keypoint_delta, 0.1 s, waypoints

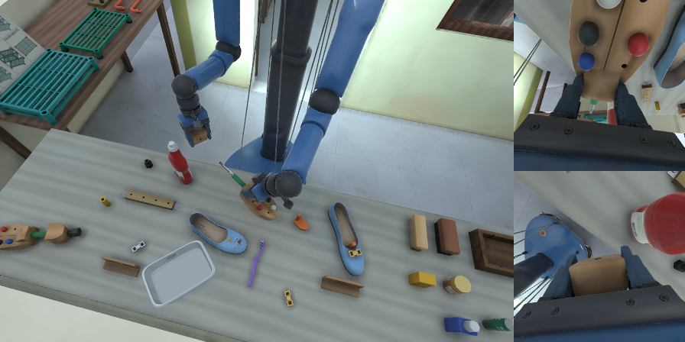R -178 829 621, 11 98 -19, -84 -1 -55, 62. L 19 843 424, -45 82 35, -68 -6 -73, 48. Base. Camera 980, 4 86 51, 100 -5 0

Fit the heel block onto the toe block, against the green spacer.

R527508467492500501522497494 L500499499507501509493499495 B500500500
